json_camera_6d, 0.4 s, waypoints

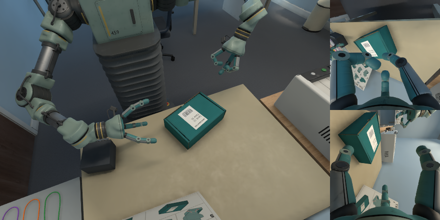R -67 45 618, 95 -16 29, 26 -16 -95, 142, tips 0 -82 147, 71 41 146, -71 41 146. L 255 -174 741, -32 78 53, 64 -23 73, 9, tips 0 0 147, 16 -9 108, -17 -9 109. Base. Camera 704, -7 -58 -81
{"right": {"position": [-0.067, 0.045, 0.618], "rotation": [-0.198, -0.973, 0.115, 0.259, -0.165, -0.952], "gripper": 0.142, "thumb": [0.000, -0.082, 0.147], "index": [0.071, 0.041, 0.146], "middle": [-0.071, 0.041, 0.146]}, "left": {"position": [0.255, -0.174, 0.741], "rotation": [-0.695, -0.578, 0.428, 0.644, -0.233, 0.729], "gripper": 0.009, "thumb": [0.000, 0.000, 0.147], "index": [0.016, -0.009, 0.108], "middle": [-0.017, -0.009, 0.109]}, "base": [0.000, 0.000, 0.000]}

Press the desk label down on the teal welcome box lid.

{"right": {"position": [-0.068, 0.043, 0.619], "rotation": [-0.198, -0.973, 0.116, 0.259, -0.166, -0.951], "gripper": 0.142, "thumb": [0.000, -0.082, 0.147], "index": [0.071, 0.041, 0.147], "middle": [-0.071, 0.041, 0.146]}, "left": {"position": [0.256, -0.176, 0.742], "rotation": [-0.689, -0.583, 0.430, 0.647, -0.229, 0.727], "gripper": 0.010, "thumb": [0.000, 0.001, 0.147], "index": [0.016, -0.009, 0.108], "middle": [-0.017, -0.009, 0.109]}, "base": [0.000, 0.000, 0.000]}
